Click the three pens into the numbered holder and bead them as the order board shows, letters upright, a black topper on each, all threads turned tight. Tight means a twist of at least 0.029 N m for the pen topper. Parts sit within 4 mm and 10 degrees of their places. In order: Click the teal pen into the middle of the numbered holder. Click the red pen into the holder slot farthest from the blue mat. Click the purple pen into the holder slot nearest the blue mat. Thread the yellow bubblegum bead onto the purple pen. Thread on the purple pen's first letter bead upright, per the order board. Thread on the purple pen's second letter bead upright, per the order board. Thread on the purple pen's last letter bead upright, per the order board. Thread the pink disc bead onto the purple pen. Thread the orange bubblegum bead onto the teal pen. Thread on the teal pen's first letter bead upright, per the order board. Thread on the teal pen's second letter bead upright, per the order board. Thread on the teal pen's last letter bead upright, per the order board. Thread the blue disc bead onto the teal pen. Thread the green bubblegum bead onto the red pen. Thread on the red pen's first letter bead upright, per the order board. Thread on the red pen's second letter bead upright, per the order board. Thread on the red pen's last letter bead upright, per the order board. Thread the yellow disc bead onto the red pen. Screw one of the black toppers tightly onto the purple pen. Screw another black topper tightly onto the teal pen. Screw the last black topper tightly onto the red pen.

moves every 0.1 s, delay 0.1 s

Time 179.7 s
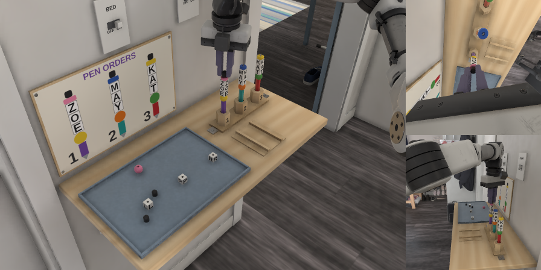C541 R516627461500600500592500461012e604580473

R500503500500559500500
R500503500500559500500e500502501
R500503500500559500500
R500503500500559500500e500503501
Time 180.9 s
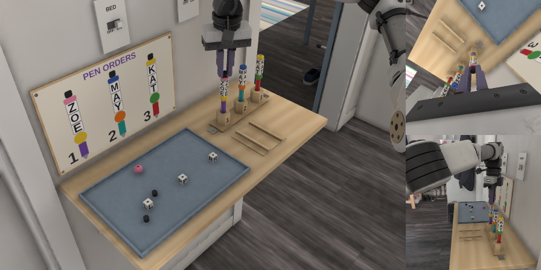C541 R516627461499600501401499490012e604580473

R499503500500558500500e499498499
R500503500500554500500
R500503500500535500500
hold
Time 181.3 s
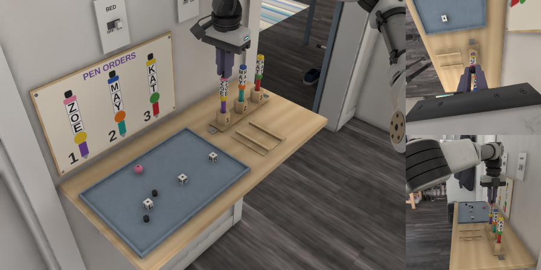C541 R515627461500600501427499568012e604577472

hold
hold
R500503499499500500510
R500503499499500500509
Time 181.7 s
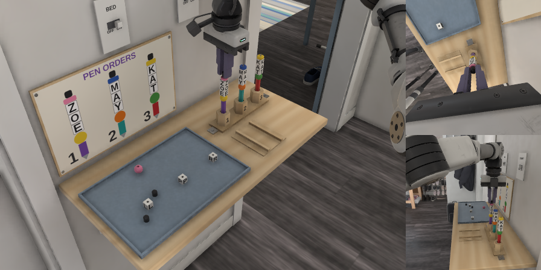C541 R515627461500600501435499576012e604576472

hold
hold
hold
R500500500
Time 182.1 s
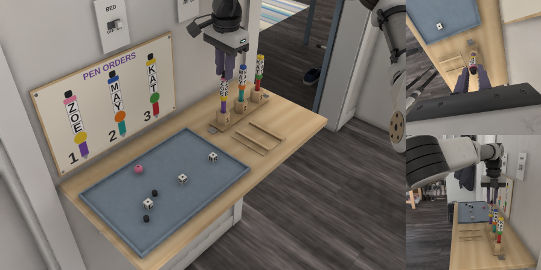C541 R515628461500600500435500576021e605576472

R500500500500487500500e498507503
R500499500500464500500
R500499501500448500500
R500499501500443500500
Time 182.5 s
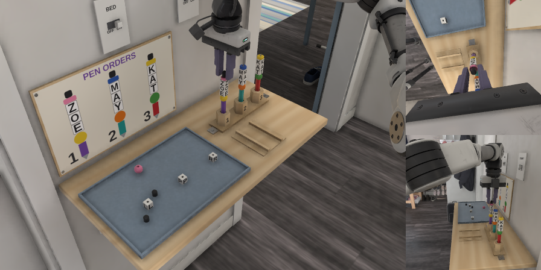C541 R515628461500600500418500557021e604579473

R500499500500443500500
R500499500500443500500e495519506
R499499500500442500500e497510503
R500500500500442500500e499501500
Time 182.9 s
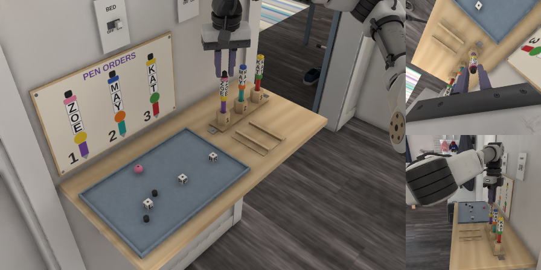C541 R515627461500600500403500475021e602587476

R500500500500443500500
R500500500500443500500e501499500
R500500500500442500500
R501500500500442500500e502496499
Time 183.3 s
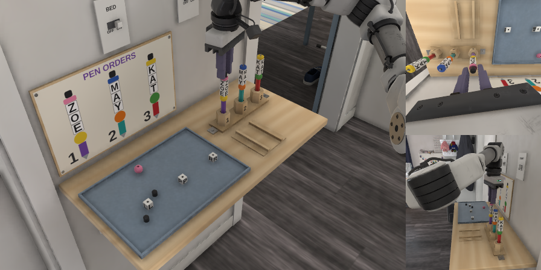C541 R515627461500600500457500410021e602588476

R500500500500443500500e502497499
R500500500500443500500
R500500500499442500500e501500500
R500501500499442500500
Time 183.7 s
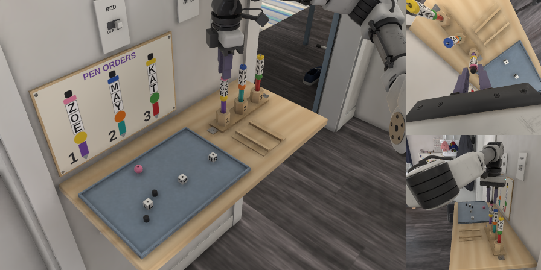C541 R515627461500600501541501409021e602589476

R500500500500443500500e501499500
R500500500500443500500e501496499
R500500500500443500500e501500500
R500500500500442500500e501499500
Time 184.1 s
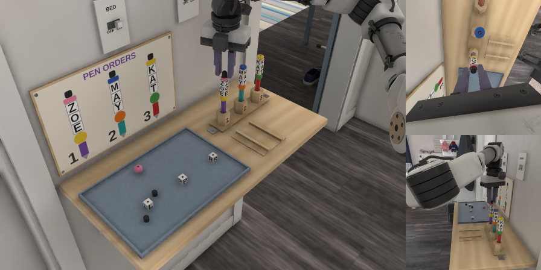C541 R515627461500600500596500473021e602588476

R500500500500442500500
R500500500500442500500e500500500
R500500500500442500500e501498499
R500500501500443500500
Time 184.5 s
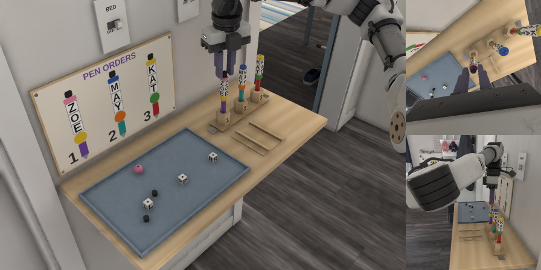C541 R515627461500600501583500556021e602588476

R500500500500456500488
R500501500500479500500
hold
hold
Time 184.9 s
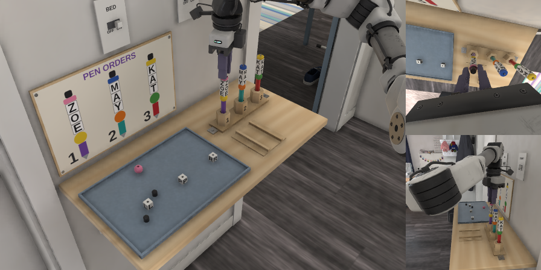C541 R515628461500600501535500594013e601591477

R500499500500500500500
R500499500500500499496
R500500500500513500500
R500501500500536500500
R500502500500553500500
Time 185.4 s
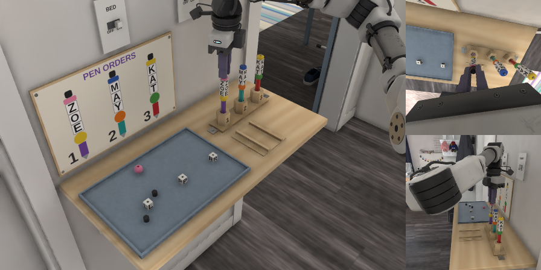C541 R515628461500600501541499591012e601590477

R500502500500558500500e506482495
R500502500500558500500
R500502500499558500500
R500502500499558500500
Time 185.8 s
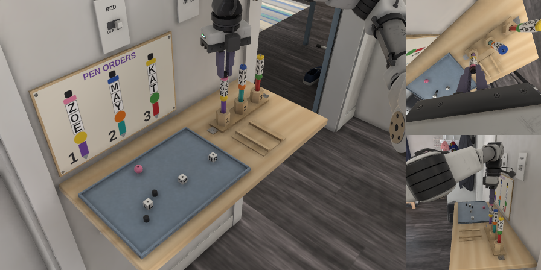C541 R515628461500600501595500531012e603583475

R500502500500558500500e502495498
R500502500500558500500e501500500
R500502500500558500500e500503501
R500502499500558500500e500500500
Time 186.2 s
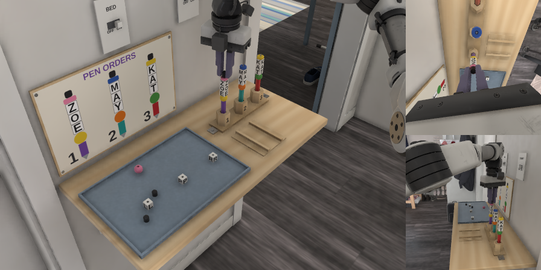C541 R515628461500600500584500446012e604579473

R499502499500558500500e500503501
R500502500500558500500
R500502500500558500500e500502501
R500502500500558500500e500501501
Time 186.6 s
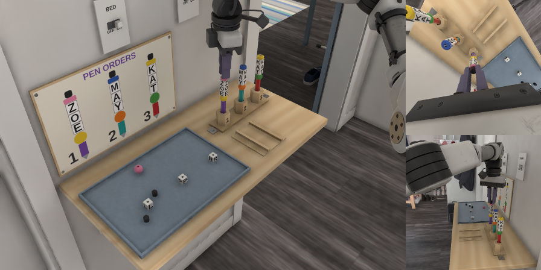C541 R516628461500600500512500401012e604579473

R499502500500558500500e499504502
R499502500500558500500e500500500
R499502500500558500500e499503501
R500502500500558500500e500500500
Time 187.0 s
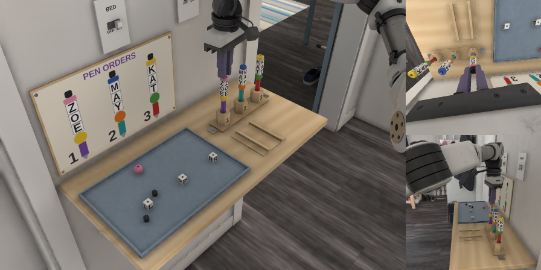C541 R515628461500600500432500427012e604579473

R500502500500558500500e499503501
R500502500500558500500e500500500
R499502500500558500500e499501500
R500502500500558500500e500500500
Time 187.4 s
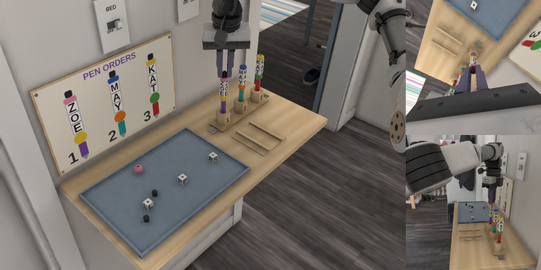C541 R515628461500600501400500506012e604579473

R500502501500558500500
R500502501500545500500
R500502500500522500500
hold
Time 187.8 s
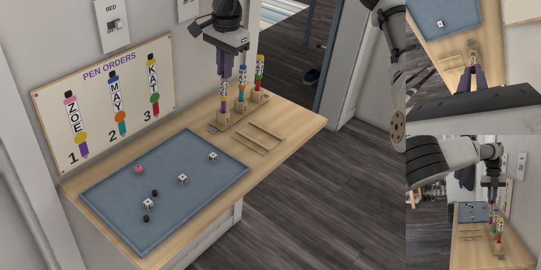C541 R515628461500600501435499576012e605576472

hold
R500502500500500500510
R500502500500500500509
hold
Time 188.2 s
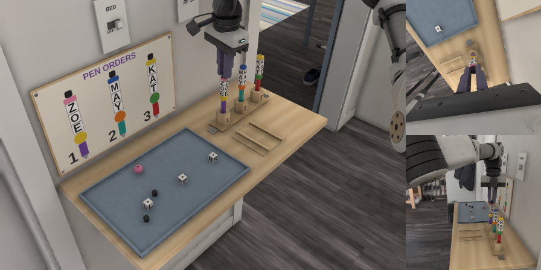C541 R515628461499600501440499580012e605575472

hold
hold
hold
R500499500500495500500
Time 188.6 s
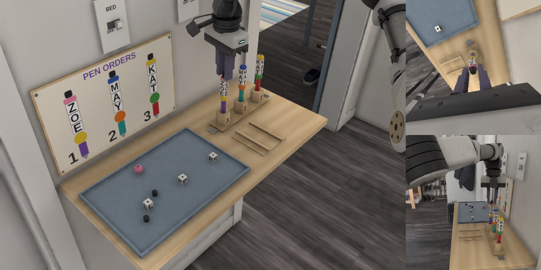C541 R515628461500600501440499580021e605575472

R500499500500475500500
R500499500500454500500
R499499500500444500500e495522509
R500499500500442499500
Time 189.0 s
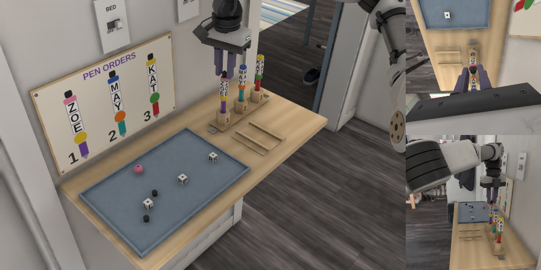C541 R515628461500600501410499544021e604579473

R500499500500441500500
R500499500500442500500
R500500500500442500500e497508502
R500500500500442500500e499502500
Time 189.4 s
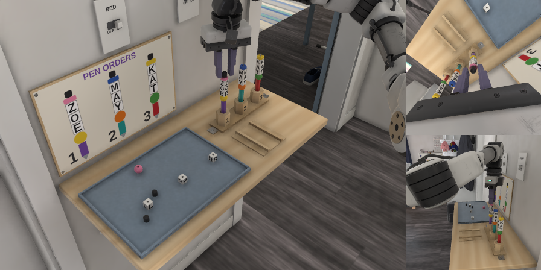C541 R515627461500600500409500458021e602587476

R500499500500442500500e499503501
R500500500500442500500e501496499
R500501500500442500500
R501500500500442500500e501501500
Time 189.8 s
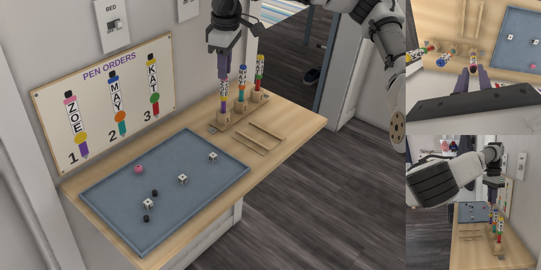C541 R515627461500600500474500403021e602587476

R500500500500441500500e501500500
R500500500500442500500e499500500
R500500500500442500500e501499500
R500500500500442500500
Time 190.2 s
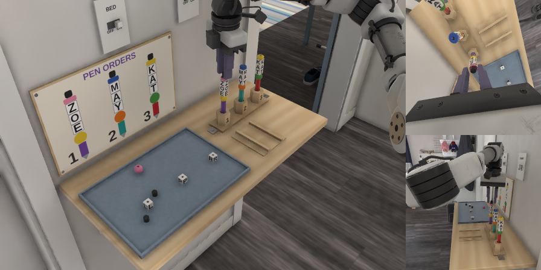C541 R515627461500600501558500419021e602588476

R500500500500442500500e501499500
R500500500499442500500e500497499
R500500500500442500500e501500500
R500500500500442500500e501500500
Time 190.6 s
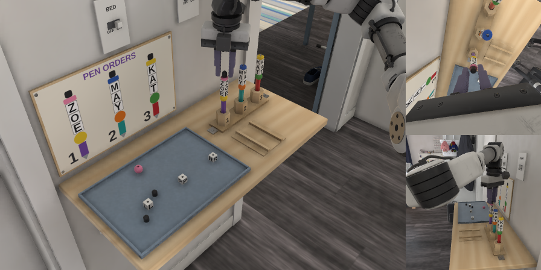C541 R516627461500600500600500493021e602588476

R500500500500442500500
R500500500500442500500e500497499
R500501500500441500500
R500500500500446500488e499507502
